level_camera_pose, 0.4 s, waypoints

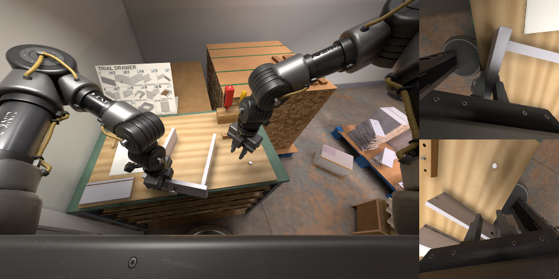R 110 469 298, -9 99 -6, 69 2 -72, 32. L -172 537 206, -1 100 0, 20 0 98, 16. Base. Head 0 52. Camera 1513, 0 79 61, 100 0 0
R528617325491599494569502428032 L457634301499600500520500598016 B500500500 E500500

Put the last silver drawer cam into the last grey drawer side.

R531620326482598491515494401032 L457634301500600500520500598000
